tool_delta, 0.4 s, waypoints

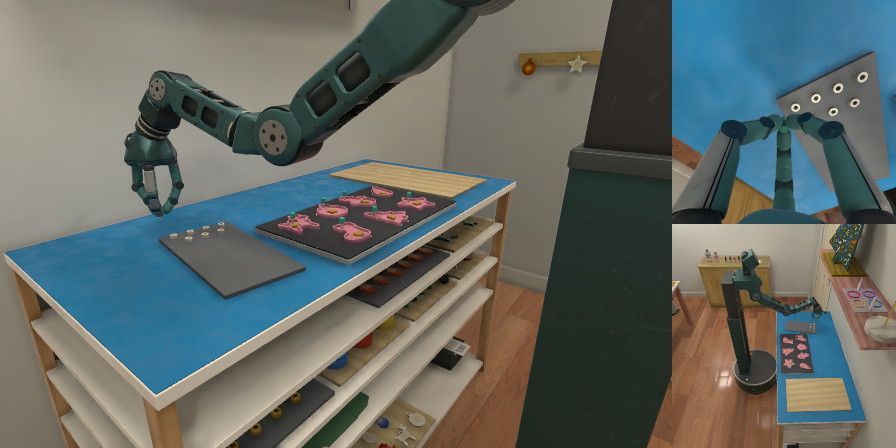R -367 256 804, 0 100 0, 95 0 -30, 7, tips 0 -11 152, 10 6 152, -11 6 152. Base. Camera 1115, 0 34 94, 100 1 0

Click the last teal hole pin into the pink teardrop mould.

R610582490499500522493t500508496i489494494m511494493 B500500500
